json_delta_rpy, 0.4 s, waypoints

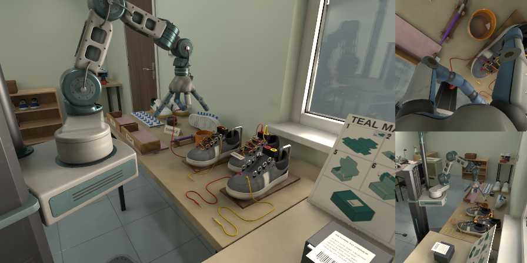R 489 0 191, 0 0 -100, -48 -88 0, 0, tips 0 -7 126, 115 0 145, 0 7 126, -116 0 145. Base. Camera -229 -583 456, 77 54 -35, 58 -82 0

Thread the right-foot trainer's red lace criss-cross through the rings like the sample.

{"arm": {"position": {"x": 32.2, "y": -93.8, "z": -18.9}, "rotation": {"roll": -0.3, "pitch": -0.2, "yaw": -48.8}, "thumb": {"thumb_x": 0.0, "thumb_y": 2.0, "thumb_z": -1.4}, "index": {"index_x": 0.9, "index_y": 0.0, "index_z": -0.6}, "middle": {"middle_x": 0.0, "middle_y": -2.0, "middle_z": -2.1}, "ring": {"ring_x": -4.2, "ring_y": 0.0, "ring_z": -3.1}}}
